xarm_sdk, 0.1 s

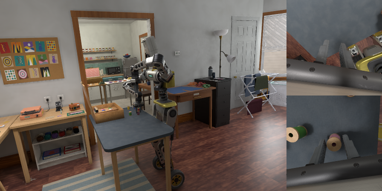R 230 -138 834, 3 -21 -98, -99 -11 -1, 40. L 326 145 1121, 0 0 -100, -68 -73 0, 26. Base. Camera 817 1611 1416, -35 -91 -21, -93 37 -7
right.set_servo_cartesian([230.2, -138.0, 833.9, -179.7, -12.4, -83.7])
right.set_gripper_position(310)
left.set_servo_cartesian([325.9, 144.8, 1121.2, 179.9, -0.3, -42.7])
left.set_gripper_position(198)
base.move(0.0, 0.0, 0.0)

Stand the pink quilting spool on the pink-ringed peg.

right.set_servo_cartesian([230.2, -138.0, 834.9, -179.7, -12.4, -83.6])
right.set_gripper_position(272)
base.move(0.1, 0.0, 0.0)
